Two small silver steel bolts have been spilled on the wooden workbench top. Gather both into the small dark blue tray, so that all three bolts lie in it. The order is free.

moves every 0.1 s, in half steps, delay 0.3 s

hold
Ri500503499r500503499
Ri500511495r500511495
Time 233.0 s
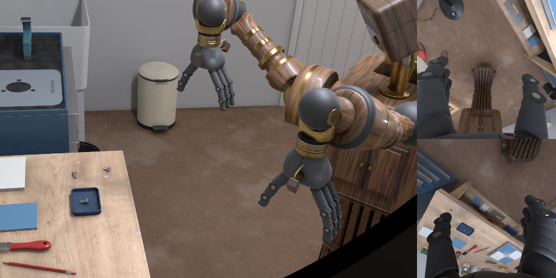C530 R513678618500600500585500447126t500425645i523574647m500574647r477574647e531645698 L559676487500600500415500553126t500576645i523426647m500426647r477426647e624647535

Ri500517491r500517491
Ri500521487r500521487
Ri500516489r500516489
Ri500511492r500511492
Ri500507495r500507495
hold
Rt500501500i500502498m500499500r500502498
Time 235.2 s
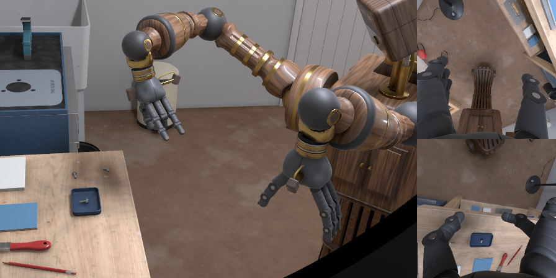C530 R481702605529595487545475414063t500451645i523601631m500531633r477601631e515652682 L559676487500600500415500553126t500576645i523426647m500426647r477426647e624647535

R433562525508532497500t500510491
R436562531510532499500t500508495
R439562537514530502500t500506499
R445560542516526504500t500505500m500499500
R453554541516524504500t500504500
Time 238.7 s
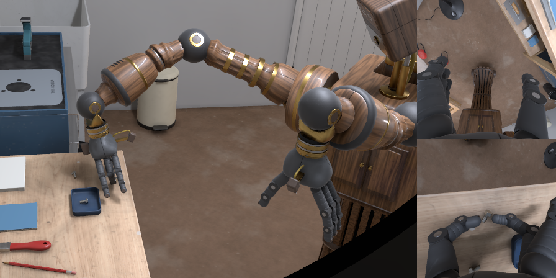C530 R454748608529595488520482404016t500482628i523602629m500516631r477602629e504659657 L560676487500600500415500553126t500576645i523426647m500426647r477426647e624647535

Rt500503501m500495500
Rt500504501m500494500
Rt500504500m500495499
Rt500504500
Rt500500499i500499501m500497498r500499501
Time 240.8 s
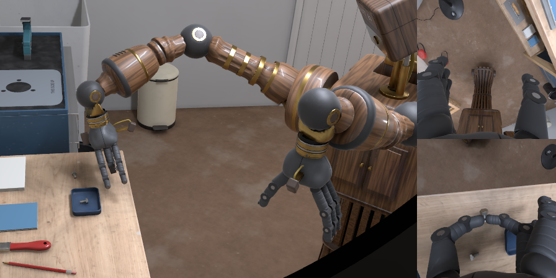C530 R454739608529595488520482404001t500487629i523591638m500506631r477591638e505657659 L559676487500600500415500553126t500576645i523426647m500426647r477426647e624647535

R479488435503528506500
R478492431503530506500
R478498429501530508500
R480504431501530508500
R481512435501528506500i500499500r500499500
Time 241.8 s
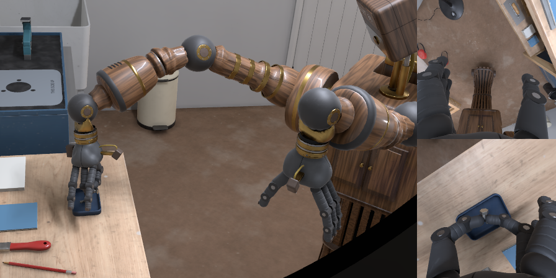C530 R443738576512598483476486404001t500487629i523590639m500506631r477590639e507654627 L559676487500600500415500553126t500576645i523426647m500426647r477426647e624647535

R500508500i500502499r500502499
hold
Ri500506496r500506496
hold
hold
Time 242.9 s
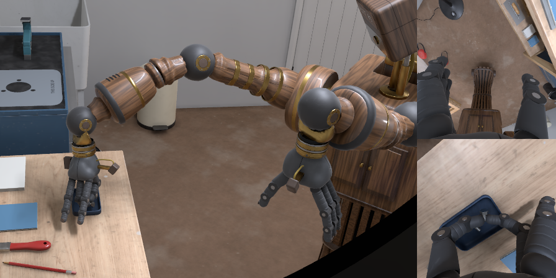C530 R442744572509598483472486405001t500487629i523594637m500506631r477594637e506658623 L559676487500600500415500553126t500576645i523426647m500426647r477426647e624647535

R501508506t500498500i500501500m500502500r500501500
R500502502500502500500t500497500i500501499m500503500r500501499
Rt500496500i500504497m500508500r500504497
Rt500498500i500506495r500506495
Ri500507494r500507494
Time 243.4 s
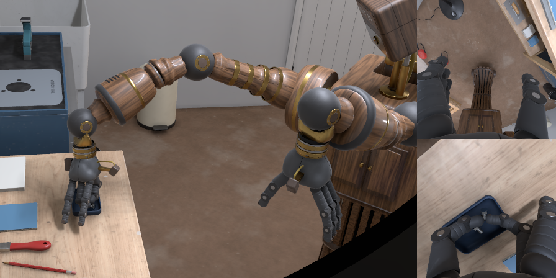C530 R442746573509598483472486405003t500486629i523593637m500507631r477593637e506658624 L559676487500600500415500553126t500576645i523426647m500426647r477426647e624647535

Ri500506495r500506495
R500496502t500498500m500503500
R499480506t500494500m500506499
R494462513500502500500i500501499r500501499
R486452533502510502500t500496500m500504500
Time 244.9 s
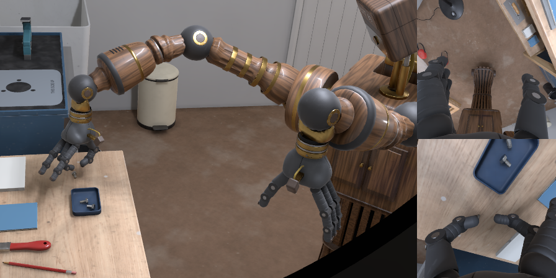C530 R428735603493599488436486425023t500479629i523602629m500520631r477602629e505654648 L559676487500600500415500553126t500576645i523426647m500426647r477426647e624647535

hold
hold
hold
R502508500496506498500
R500518498493512495500
R500528500491512495500
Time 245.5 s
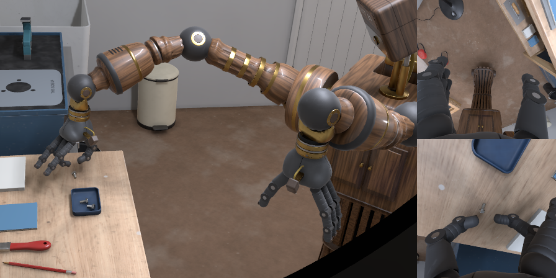C530 R425738610491599490429486431023t500479629i523602629m500520631r477602629e505656653 L559676487500600500415500553126t500576645i523426647m500426647r477426647e624647535

R500536500493510495500
R500532500
R502524500498502498500
R502516498
R500512500
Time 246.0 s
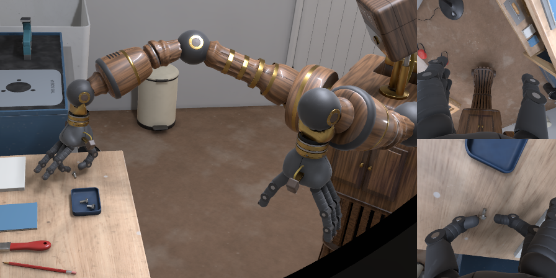C530 R426744610493599485423486438023t500479629i523602629m500520631r477602629e503659652 L559676487500600500415500553126t500576645i523426647m500426647r477426647e624647535

hold
hold
hold
hold
Rt500504501m500496500
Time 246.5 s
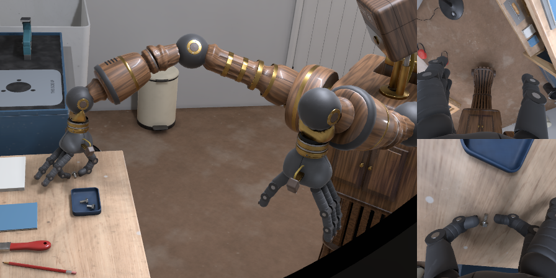C530 R426748609494599485422486439023t500479628i523602629m500520631r477602629e503661651 L559676487500600500415500553126t500576645i523426647m500426647r477426647e624647535

Rt500505501m500495500
Rm500495500
Rt500504500m500495500
Rt500503500m500495500
Rt500503500m500495500
Rt500503500m500495500
Rt500503500m500495500
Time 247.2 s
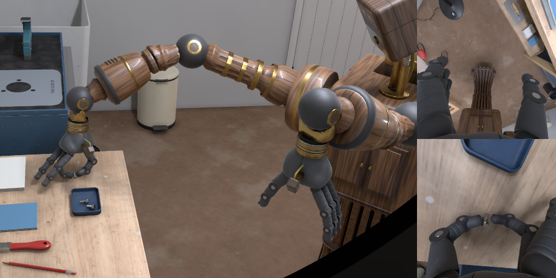C530 R426748609494599485422486439012t500484629i523602629m500514631r477602629e503661651 L559676487500600500415500553126t500576645i523426647m500426647r477426647e624647535

Rt500504500m500495500
Rt500504500m500495500
Rt500500499m500499499
Rt500501499i500498502m500496497r500498502
Rt500502498i500494505m500494496r500494505
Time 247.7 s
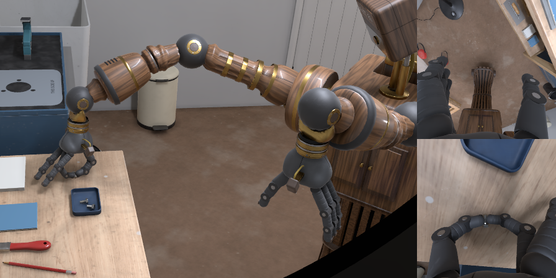C530 R426748609494599485422486439002t500488629i523602629m500507631r477602629e503661651 L559676487500600500415500553126t500576645i523426647m500426647r477426647e624647535

R500492500t500503498
R502482500i500494505r500494505
R502472500i500494505r500494505
R500466500t500502499i500493505m500496498r500493505
R500468500i500496502m500497499r500496502
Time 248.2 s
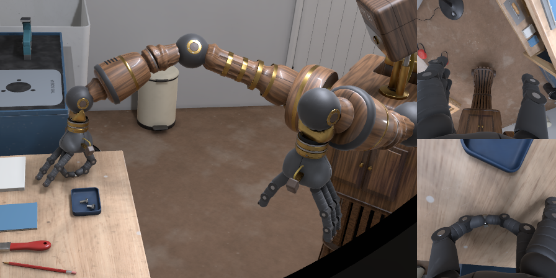C530 R426746609494599485422486439001t500488629i523597634m500506630r477597634e503661652 L559676487500600500415500553126t500576645i523426647m500426647r477426647e624647535

R500472500i500500499r500500499
R500484500i500499500r500499500
Rm500497498
hold
hold
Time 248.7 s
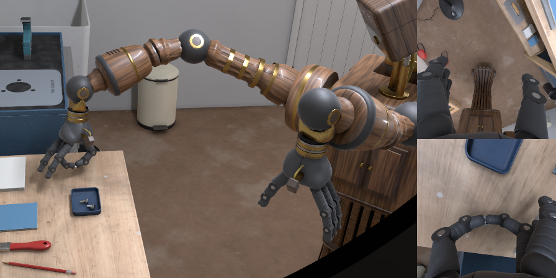C530 R426739609494599484422486439001t500488629i523591637m500506631r477591637e504658653 L559676487500600500415500553126t500576645i523426647m500426647r477426647e624647535

R510490485504496500500
R518480464506492501500
R527478441508488501500
R535484425510484499500
R537500422512484499500
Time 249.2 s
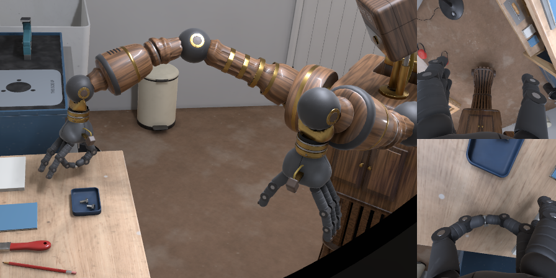C530 R427738607494599486424487437001t500488629i523590638m500506631r477590638e504657652 L559676487500600500415500553126t500576645i523426647m500426647r477426647e624647535

R534516427510484499500
R524528446506488499500
R514534469504494500500
R508530487
R502520496
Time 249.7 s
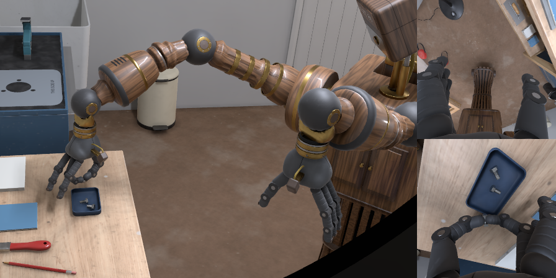C530 R436738588496600495433494426001t500488629i523590638m500506631r477590638e507651635 L559676486500600500415500553126t500576645i523426647m500426647r477426647e624647535

R502510500
R502502500498500500500
hold
hold
R500500502t500501499i500501500m500498499r500501500
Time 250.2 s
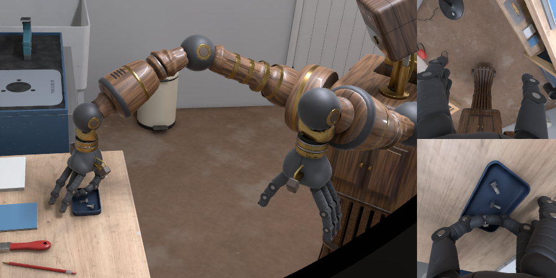C530 R437744585496600496435495425001t500488629i523590638m500506631r477590638e507654630 L559676487500600500415500553126t500576645i523426647m500426647r477426647e624647535

R500504502i500501500m500499500r500501500
Rt500499500i500499500m500501500r500499500
R500500500t500498500i500499500m500502500r500499500
Rt500496500m500504500
Rt500496500i500505497m500507500r500505497
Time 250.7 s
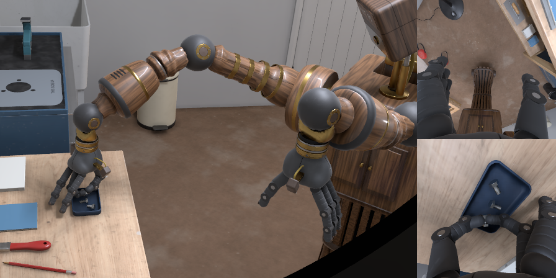C530 R437745585496600496435494425001t500488629i523591638m500507631r477591638e506654630 L559676487500600500415500553126t500576645i523426647m500426647r477426647e624647535

Rt500498500i500508495r500508495
Ri500508494r500508494
R500496500t500498500i500508494m500504500r500508494
R500478500t500490500m500511500
R500456500t500484501i500504497m500516500r500504497
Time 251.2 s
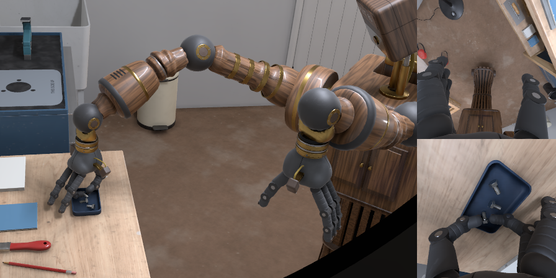C530 R437745585496600496435494425011t500484629i523595635m500513631r477595635e506654630 L559676487500600500415500553126t500576645i523426647m500426647r477426647e624647535

R502434500
R502418500
R502404500t500496500
R500400500
R500414500
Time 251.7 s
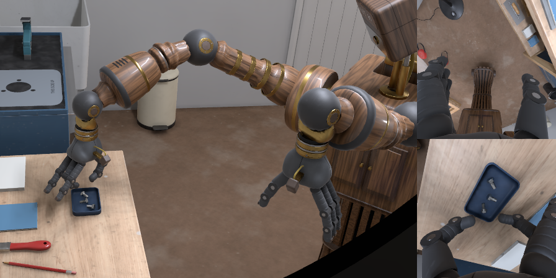C530 R437734585496600496435494425040t500471629i523602629m500528631r477602629e508650631 L559676487500600500415500553126t500576645i523426647m500426647r477426647e624647535

R500434500
R500464500
hold
hold
hold
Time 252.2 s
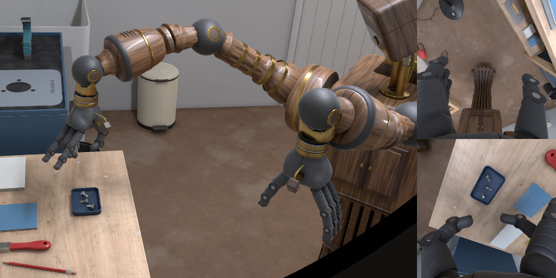C530 R437711585496600496435494425044t500468629i523602629m500530631r477602629e512643632 L560676487500600500415500553126t500576645i523426647m500426647r477426647e624647535

hold
hold
hold
hold
hold
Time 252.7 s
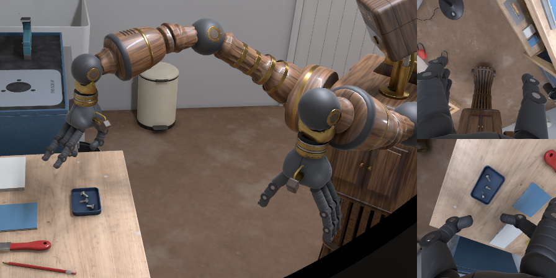C530 R437711585496600496435494425044t500468629i523602629m500530631r477602629e512643632 L559676487500600500415500553126t500576645i523426647m500426647r477426647e624647535

hold
hold
hold
hold
hold
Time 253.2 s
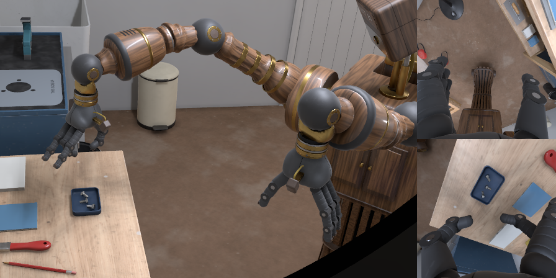C530 R437711585496600496435494425044t500468629i523602629m500530631r477602629e512643632 L559676487500600500415500553126t500576645i523426647m500426647r477426647e624647535

done
